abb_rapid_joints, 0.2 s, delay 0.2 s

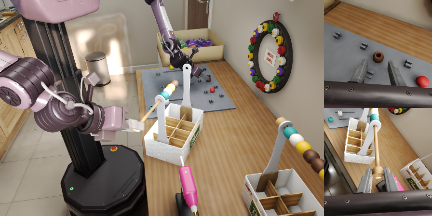R joints 70 65 -93 82 -35 36 7, 552 -252 271, 24 74 -63, 88 10 46, 23. L joints 21 55 -76 79 9 -64 -58, 435 477 51, 39 66 -65, 86 -51 0, 42. Torso joints 887. Base. Camera 874 -604 656, -46 68 -57, 85 53 -5
T_ROB_R: MoveAbsJ [69.6,64.9,-92.7,82.1,-35.3,35.7,7.2], vmax, fine, tool0;
T_ROB_R: g_MoveTo 23.5;
T_ROB_L: MoveAbsJ [21.2,55.3,-75.7,79.3,9.0,-63.8,-58.0], vmax, fine, tool0;
T_ROB_L: g_MoveTo 41.8;
Set_torso [886.8];
Set_base [0.0,0.0,0.0];

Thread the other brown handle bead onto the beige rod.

T_ROB_R: MoveAbsJ [69.6,64.9,-92.7,82.0,-35.2,35.9,7.2], vmax, fine, tool0;
T_ROB_R: g_MoveTo 13.3;
T_ROB_L: MoveAbsJ [21.8,53.0,-75.4,73.8,8.2,-60.6,-57.9], vmax, fine, tool0;
